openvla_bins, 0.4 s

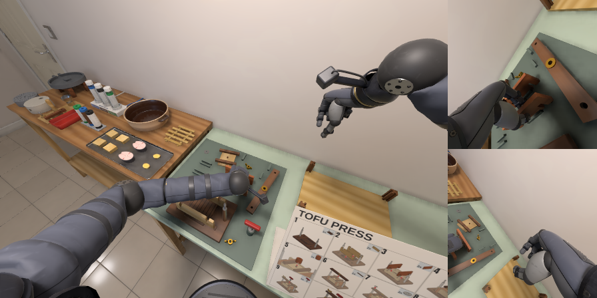R 266 -58 459, 0 69 72, 10 -72 69, 17, tips 15 24 124, 15 69 125, 6 43 74, -10 40 66, -22 39 60. L 51 154 738, -27 55 79, -48 63 -61, 7, tips 15 -33 125, 24 -55 126, 6 -55 126, -10 -40 66, -21 -39 60. Base. Camera 1515, 0 -69 -72

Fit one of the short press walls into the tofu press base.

128 128 128 128 128 128 43 128 128 128 128 128 128 128 128 128 128 128 128 128 128 128 128 124 123 128 128 128 0 129 121 125 127 129 127 127 130 126 128 128 125 128 128 125 128 128 128
